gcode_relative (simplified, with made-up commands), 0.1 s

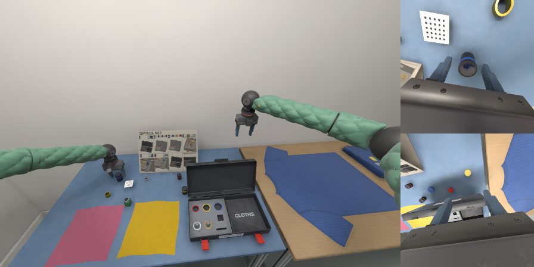R 881 -230 354, 0 0 -100, 12 -99 0, 69. L 811 565 52, 0 -1 -100, -13 99 -1, 67. Base. Camera 156 5 835, 83 2 -56, 2 -100 0

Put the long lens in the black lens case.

T2 G91 G1 X-0.4 Y-0.1 Z-0.1 A0.2 B0.0 C0.0 S26.5
